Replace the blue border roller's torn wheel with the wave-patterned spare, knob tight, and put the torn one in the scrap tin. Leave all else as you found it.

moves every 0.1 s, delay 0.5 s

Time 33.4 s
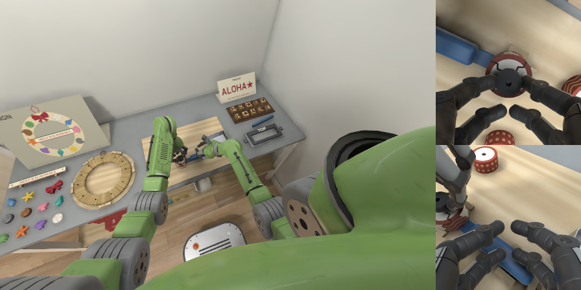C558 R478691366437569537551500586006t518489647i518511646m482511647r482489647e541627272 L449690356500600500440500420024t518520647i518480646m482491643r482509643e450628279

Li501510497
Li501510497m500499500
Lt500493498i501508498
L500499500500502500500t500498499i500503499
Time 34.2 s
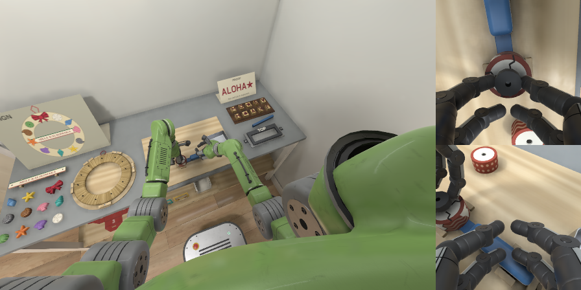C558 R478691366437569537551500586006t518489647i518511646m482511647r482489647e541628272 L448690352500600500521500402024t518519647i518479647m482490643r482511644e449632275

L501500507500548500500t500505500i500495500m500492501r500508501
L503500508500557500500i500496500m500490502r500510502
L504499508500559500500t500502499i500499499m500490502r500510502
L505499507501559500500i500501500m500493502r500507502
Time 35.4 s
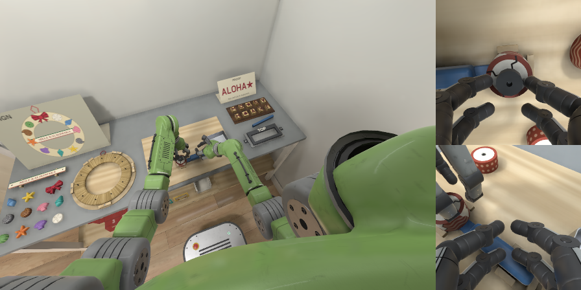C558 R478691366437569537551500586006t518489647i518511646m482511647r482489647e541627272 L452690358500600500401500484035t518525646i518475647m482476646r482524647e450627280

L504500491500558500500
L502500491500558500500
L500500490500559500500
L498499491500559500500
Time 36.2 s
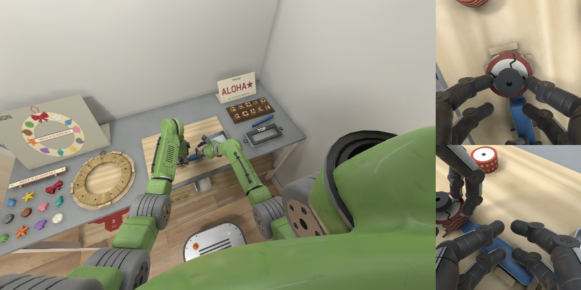C558 R478691366437569537551500586006t518489647i518511646m482511647r482489647e541627272 L457690353500600500500500600034t518525646i518475647m482475647r482525646e452627276

Rr500498501 L492500496500555500500
Rm500501500 L495499498500535500500
L498500499500513500500
hold
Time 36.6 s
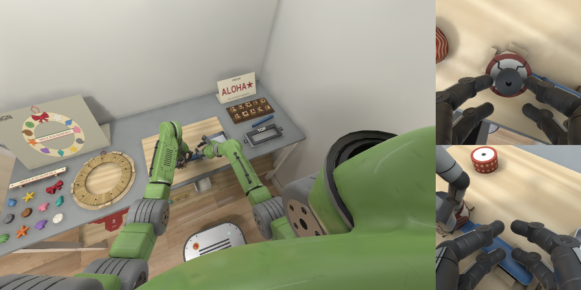C558 R478692366437569537551500586006t518489647i518511646m482511647r482489647e541629272 L455691350500600500576500565034t518525646i518475647m482475647r482525646e452627273

hold
L499499500500499500500t500498500i500503500m500503500r500497500
L499498500500498500500t500495500i500505500m500505500r500495500
Rm500501500 L500499500500496500500
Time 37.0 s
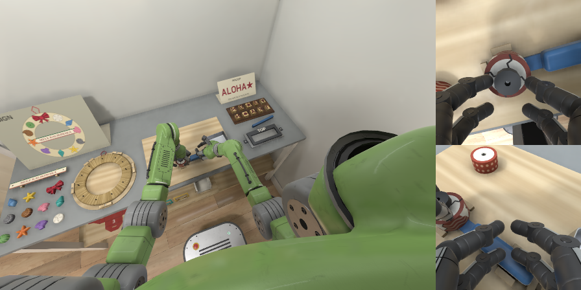C558 R478692366437569537551499586006t518489647i518511646m482511647r482489647e541629272 L453691349500600500600500507034t518525646i518475647m482475647r482525646e451625272

L500499500500495500500t500495500i500505500m500505500r500495500
L501500499500492500500t501498499i500504499m500503499r500497499
L502500500500485500500t501492497i500513496m500512496r500488496
L505500501500468500500t500485494i500522491m500520492r500481492
L507499503500452500500t500483494i500524490m500520491r500480491
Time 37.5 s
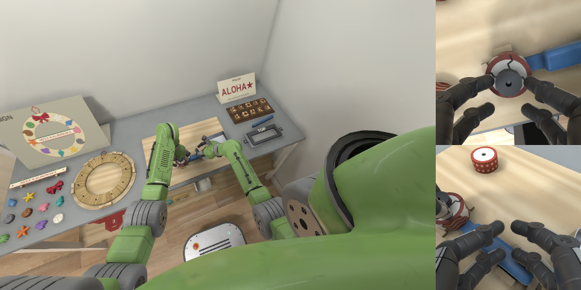C558 R478692366437569537550500586006t518489647i518511646m482511647r482489647e541629272 L452691349500600500600500508030t518523646i518477647m482477647r482523646e451625272

L507499505500445500500t500482493i500525489m500515493r500485493
L506499506500443500500m500510496r500490496
L505499507500443500500t500482493r500490496
L503499508500443500500
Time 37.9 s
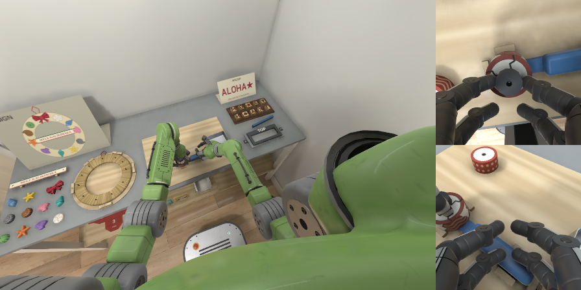C558 R478692366437569537550500586006t518489647i518511646m482511646r482489647e541629272 L453691349500600500598500521025t518521646i518480647m482483645r482517645e451625272

L501499508500443500500
L499499508500443501500
L497499508500442501500t500484494i500524490m500509496r500491496
Rm500500501 L496499507501442500500
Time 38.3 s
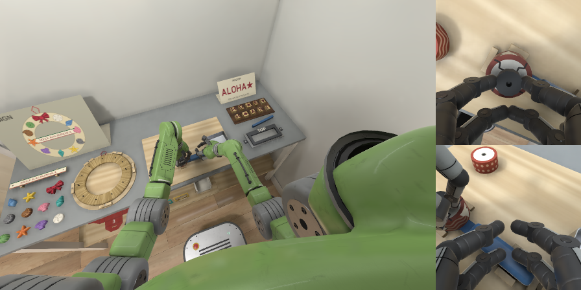C558 R478692366437569537551500586006t518489647i518511646m482511646r482489647e541629272 L456691351500600500557500582023t518520646i518481646m482494641r482506641e452626274

L494499506501443500500
L493499504500443500500i500523491m500508496r500492496
L492499503500443500500t501485494i500522491m500507496
L491499501500443500500m500507497r500493497
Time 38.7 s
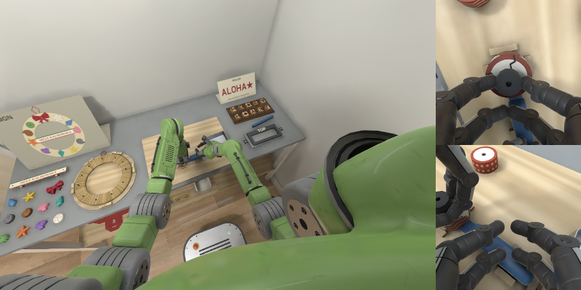C558 R478692366437569537551500586006t518489647i518511646m482511646r482489647e541629272 L456691354500600499477501597023t518520646i518481646m482494642r482506642e452626278

L491499500500443500500t500485495i500522492
Rm500501500 L491499498500443500500
L492499496500443500500
Rm500502500 L493499494500443500500
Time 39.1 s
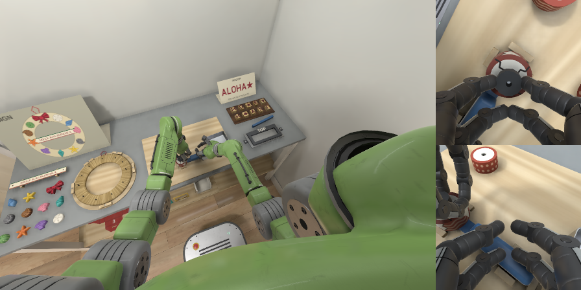C558 R478692366437569537551500586006t518489647i518511646m482511647r482489647e541629272 L454691357500600500412500547023t518520646i518481646m482494642r482506642e451627280

L494499493500443500500t500486495i500520493m500505498r500495498
L495500492500442500500t501488495i500518493m500503498r500497498
L497500491500442500500t501489496i500517494m500502499r500498499
Rm500501501 L499499491500447500500i500516494m500501499r500499499
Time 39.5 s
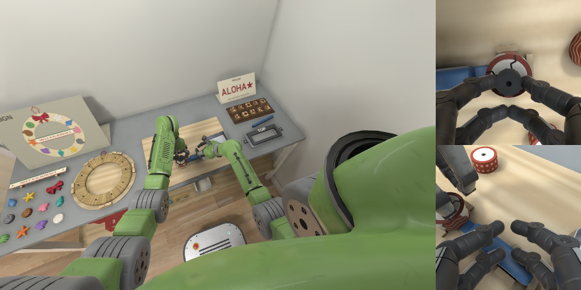C558 R478692366437569537551500586006t518489647i518511646m482510647r482489647e541629272 L450691357500600500406500466023t518520646i518480646m482494642r482506642e450628280

L500498494500467500500t500489496m500502499r500498499
L500498497500487500500t500488496i500517494m500503499r500497499
L500497499i501518493m500504499r500496499
L500497499i501519493
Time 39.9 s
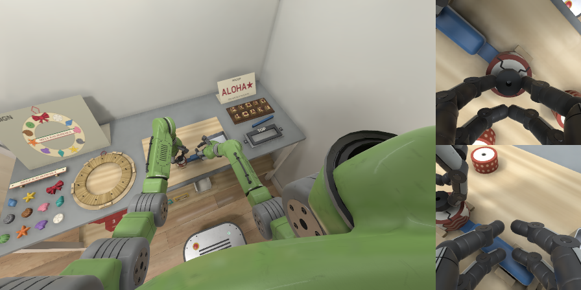C558 R478692366437569537551500586006t518489647i518511646m482511646r482489647e541629272 L448691355500600500463500407023t518520646i518480647m482494642r482506642e449630278

Li501518493m500504498
Li501517494m500503499r500497499
Lt500489496i501516494m500502499r500498499
Lt500490496i501515494m500501499r500499499
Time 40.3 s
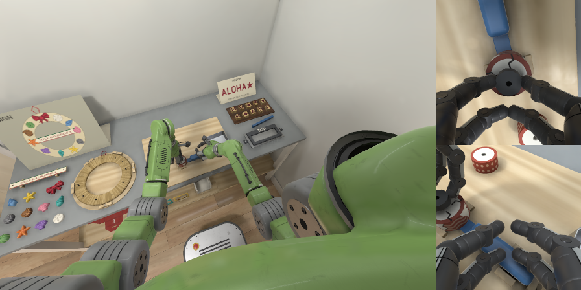C558 R478692366437569537551500586006t518489647i518511646m482511647r482489647e541629272 L448690353500600500513500401024t519520646i518480647m482493642r482507642e449632275

R500503497t500497500i500503501m500504501r500494501 L500499500t500490497i501514495m500500499
R500499498t500492500i500509500m500511500r500487500 L500495500i501514495
R500493498t500487500i500514500m500519500r500480500 L500491499t500489496i501517494m500503499r500497499
R499485498t500484500i500517500m500526499r500474499 L500488499t500487495i501518493m500505498r500496498
R498480498t500482500i500519500r500482499 L499486499500501500500i501518493
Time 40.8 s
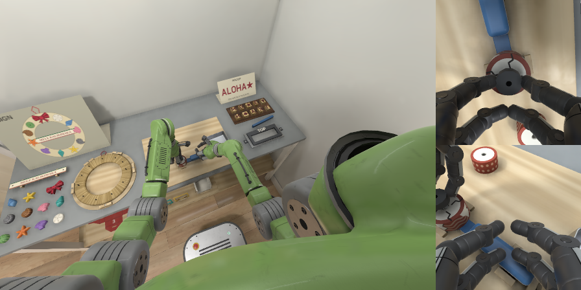C558 R478692366437569537551500586006t518489647i518511646m482511647r482489647e541629272 L448689353500600500513500401024t519520647i518480647m482493643r482507643e449632275

R495482494501498501500t500482500i500519500m500516500r500486500 L494481499502503501500i502518494
R491485491502496502500t500486500i500516500m500510500r500491500 L485478499504505502500i502518494m500503499r500497499
R488490488501496503500i500510500 L471483499507510505500i502518494
R486493486501495504500t500496500r500497500 L458489499510515507500i502518493
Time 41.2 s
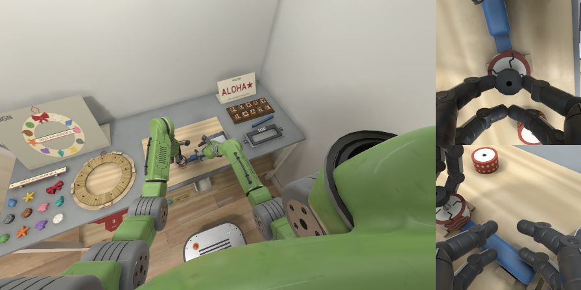C558 R478690365438569537550500586026t518479647i518520646m482523647r482475647e541628271 L448687352500600500513500401024t519520647i518480647m482493642r482507642e449631275

R485497485501494504500m500501500 L453493499511518508500t499488496i502518493
R485500485502495503500 L452494499511518509500i502518493
R485501486502495503500 L453495499511517511500i502517494
R485502487501495504500 L454496499511517512500i502517494
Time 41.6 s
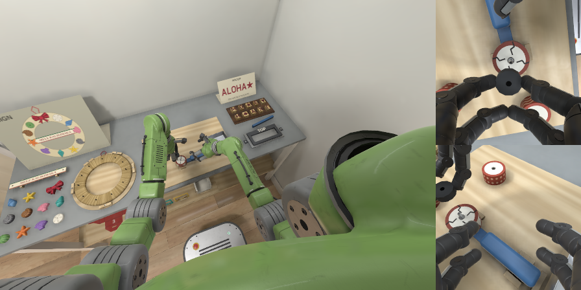C558 R475683363435567536548499588067t518458647i518541647m482542647r482458646e542627269 L443679353498600505507505400024t519520646i518480647m482493642r482506642e448631274

R484504489501495504500 L454496499511517513500t500489496i502517494
R483506490501496503500 L454496499510516513500i502517494m500502499r500498499
R484508492501497502500 L457496499509515513500i502516494
R484509495501497502500 L461497499508514512500i502516494
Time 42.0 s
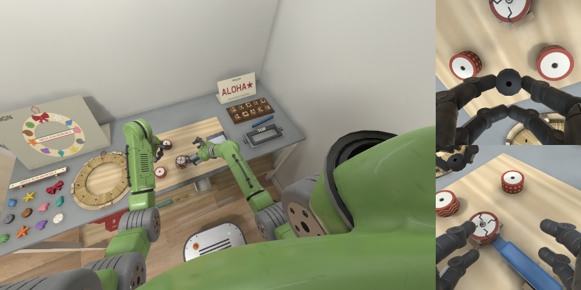C558 R469682357430563532541500591072t518456647i518544647m482544646r482456646e543627267 L423676353490597522480520404024t518520647i518480647m482493642r482506642e444634267

R485512498501498502500 L468497498507511511500i502517494m500503499
R485512501 L476497498506508509500i502517494r500497499
R487513502 L487499499503504505500i502517494
R489512502 L496499499i502517494
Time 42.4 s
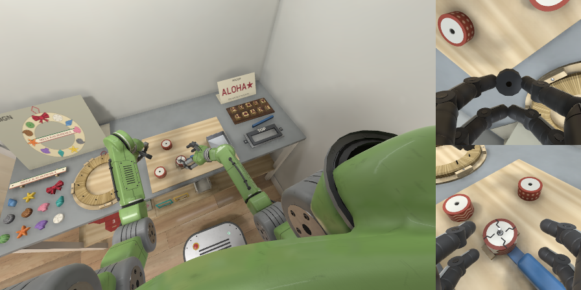C558 R461684353425560528535500594072t518456647i518544647m482544646r482456646e542629268 L403674354481590540453528416024t518520647i518480647m482493642r482507642e441637259

R491509502 Li502517494
R493506501 Li502517494
R497504500 Li502516494m500502499r500498499
Li502516494
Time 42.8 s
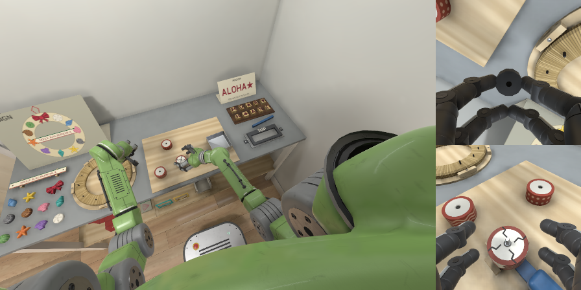C558 R455689352423558527533500594072t518456647i518544647m482544646r482456646e541631271 L390673354476582551438527427024t518520647i518480647m482493642r482507642e440639255

Li502516494
Li502516494
Li502516494
Li502516494
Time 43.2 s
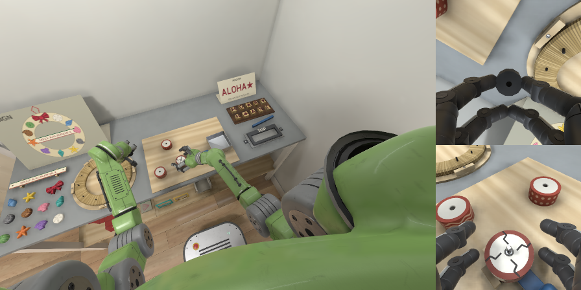C558 R451693353423558527533500594072t518456647i518544647m482544646r482456646e538632274 L390673354475582551437527427024t518520647i518480647m482493643r482507642e439639255

R501499499 Li502516494
Li502516494
Li502516494
R501499499 Li501516494
Li501516494
Li501516494
Rt500505500i500494500m500494500r500506500 Li501516494
Rt500511500i500489500m500489500r500511500 Li501516494
Rt500508500i500493500m500492500r500507500 Li501516494
Rt500505499i500492499m500492499r500508499 Li501516494
Rt500511498i500484497m500483497r500517497 Lt501489496i501516494
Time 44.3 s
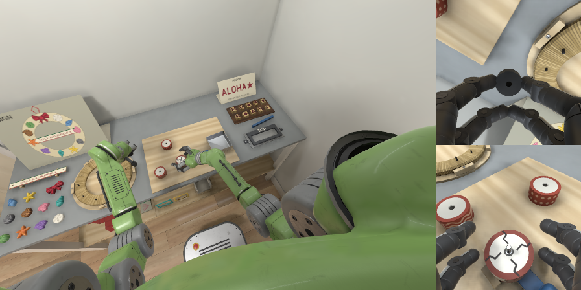C558 R451693353423558527533500594072t518456647i518544647m482544646r482456646e538632274 L390673354475582551437527427024t518520647i518480647m482493643r482507642e439639255

Rt500517496i500475494m500474494r500526494
Rt500516496i500478494m500474493r500526493
Rt500494502i500509503m500497501r500503501
R501496499i500517505 Li501516494
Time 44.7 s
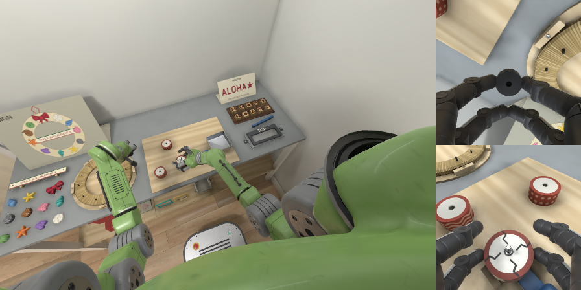C558 R451693353423558527533500594055t518465647i518536647m482536646r482464647e538632274 L390673354475582551437527427024t518520647i518480647m482493643r482507642e439639255

R501492499t500489503r500504500 Li501516494
R500486500m500495500 Li501516494
R500482500m500494499r500506499 Li502516494
R501479499m500493499r500507499 Li502516494
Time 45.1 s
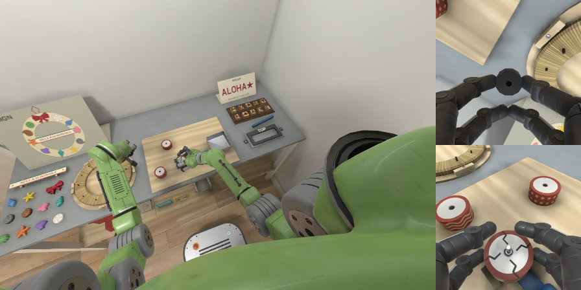C558 R451693353423558527533500594016t518481643i518513641m482534646r482466646e538632274 L390673354475582551437527427024t519520647i518480647m482493643r482507642e439639255

R501477499m500492499 Li502516494
R501478499r500508499 Li502516494
R501479500m500491499 Li502516494
R510482506500500499500m500491498r500509499 Li502516494
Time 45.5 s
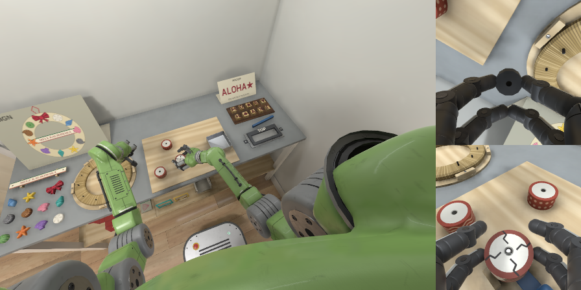C558 R451689353423558527533500594046t518469647i518531647m482535647r482465647e538631274 L390673354475582551437527427024t519520647i518480647m482493643r482507642e439639255

R525485516499501498500m500490498 Li502516494
R537490524498502496500r500510498 Li502516494
R541495527498502496500m500490498r500511498 Li502516494
R541499527498503495500m500489498r500512498 Li502516494
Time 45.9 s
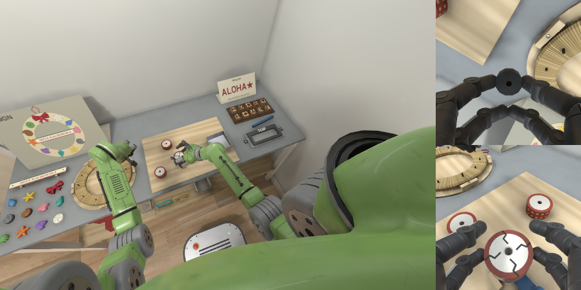C558 R451680353423558527533500594047t518469647i518531647m482535647r482465647e539629272 L390673354475582551437527427024t519520647i518480647m482493643r482507642e439639255

R541501527498503495500r500512498 Li502516494
R541501527498503495500r500513498 Li502516494
R541501527499503495500m500488497r500514497 Li502516494
R539502525499503495500 Li503516494
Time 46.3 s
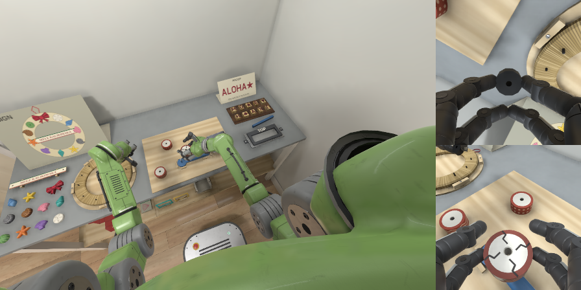C558 R463675361426561527535500594047t518469647i518531647m482534647r482465647e540627273 L390673354475582551437527427024t519520647i518480647m482493643r482507642e439639255

R537503523499503496500m500487497r500515497 Li503516494
R531504520499502496500r500515497 Li503516494
R524507516499502497500m500486497 Li503516494
R515507509m500485497r500516497 Lt499489496i503516494
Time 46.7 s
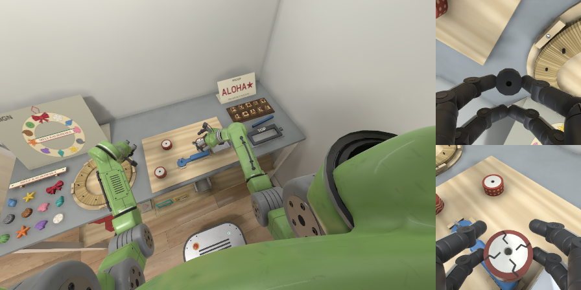C558 R480676373431567528538501592047t518469647i518531647m482534647r482465647e540625279 L390673354475582551437527427024t519520647i518480647m482493643r482507642e439639255

R507503503500501499500r500516496 Li503516494
Rm500484497r500517496 Li503516494
Lt500489496i503516494
Rm500483497r500517496 Li503516494
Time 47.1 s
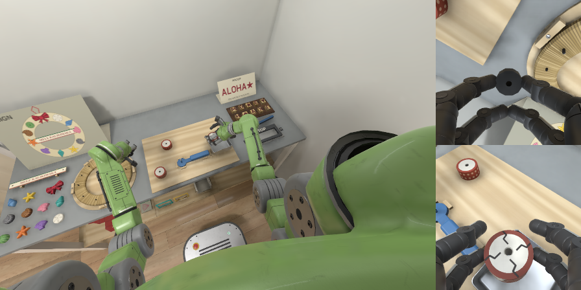C558 R495678382436571529541500591047t518469647i518531647m482534647r482466647e542624286 L390673354475582551437527427024t519520647i518480647m482493643r482507642e439639254

Rr500518496 Li503516494
R500500499m500482497 Li503516494
R500505500r500519496 Li503516494
R500511500500500499500m500481496 Li503516494
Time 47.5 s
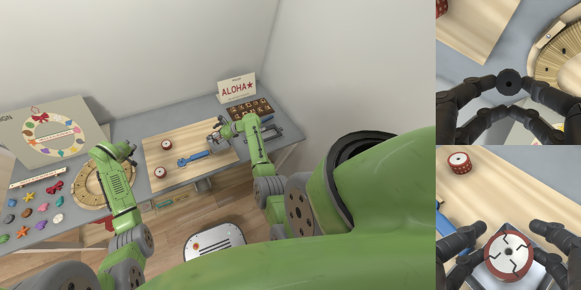C558 R498679384437571530542500591047t518469647i518531647m482534647r482466647e542624289 L390673354475582551437527427024t518520647i518480647m482493643r482507642e439639254

R500516500 Li503516494
R501519500m500480496r500520496 Li503516494
R501519499r500520495 Li503516494
R501518499m500479496r500521495 Li503516494
R500514499500501500500m500479495 Li503516494
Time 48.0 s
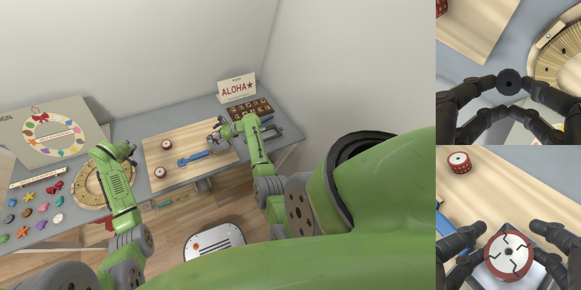C558 R497680384437572530542500591047t518469647i518531647m482534647r482466647e542624289 L390673354475582551437527427024t518520647i518480647m482493643r482507642e439639254

R500510499 Li503516494
R500506498m500478495r500522495 Li503516494
Li503516494
Rm500477495 Li503516494
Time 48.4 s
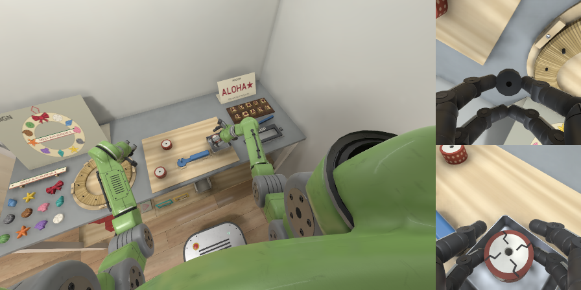C558 R497688384437572529542500591047t518469647i518531647m482534647r482466647e542626291 L390673354475582551437527427024t518520647i518480647m482493643r482507642e439639254

Rm500477494r500523494 Li503516494
Rm500476494 Li503516494
Rt500497500i500503500m500479495r500520495 Li503516494
Rt500491500i500509500m500485496r500514496 Li503516494
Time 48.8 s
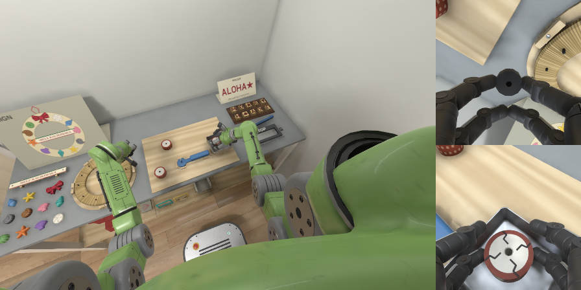C558 R497693384437572530543500590047t518469647i518531647m482534647r482466647e542627291 L390673354475582551437527427024t518520647i518480647m482493643r482507642e439639254

R501499500t500488500i500512500m500490497r500510497 Li503516494
R501499500499501500500t500491500m500492497r500508498 Li503516494
Rm500494498r500507498 Li503516494
R500499499500500500500m500495499r500505499 Li503516494
Rm500497499r500504499 Li503516494
